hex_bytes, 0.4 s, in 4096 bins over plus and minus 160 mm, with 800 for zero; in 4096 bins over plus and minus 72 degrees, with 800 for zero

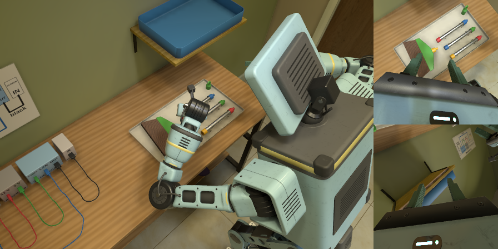R 335 991 1039, -99 9 8, -10 -32 -94, 56. L 71 1040 805, -9 82 57, 99 13 -3, 65. Base. Camera 1285, 5 81 58, 100 -6 0

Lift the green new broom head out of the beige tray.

B0565F8C69A689DC2D8BF67B814BE38506F734682A800800800
